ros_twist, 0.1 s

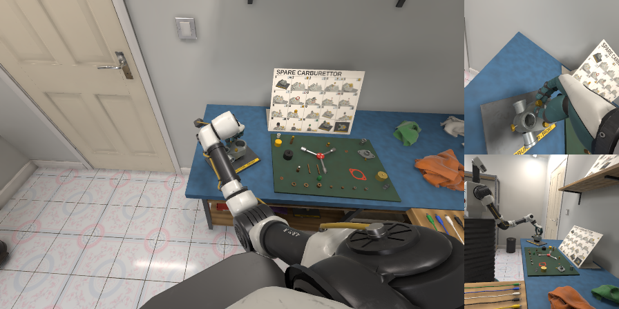R 587 -279 106, 4 -3 -100, 79 -61 5, 15, tips 15 32 125, 24 62 125, 6 62 125, -10 40 64, -22 39 58. Base. Head -26 49. Camera 68 -36 694, 58 -28 -76, -43 -90 0

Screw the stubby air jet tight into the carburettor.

twist: {linear: {x: -0.004, y: 0.006, z: 0.001}, angular: {x: -0.01, y: -0.02, z: 1.79}}
gripper: {position: 0.016}
thumb: {thumb_x: 0.000, thumb_y: 0.000, thumb_z: 0.000}
index: {index_x: 0.000, index_y: 0.000, index_z: 0.000}
middle: {middle_x: 0.000, middle_y: 0.000, middle_z: 0.000}
ring: {ring_x: 0.000, ring_y: 0.000, ring_z: 0.000}
little: {little_x: 0.000, little_y: 0.000, little_z: 0.000}
cmd_vel: {linear: {x: 0.000, y: 0.000}, angular: {z: 0.00}}
head: {pan: 0.00, tilt: 0.00}
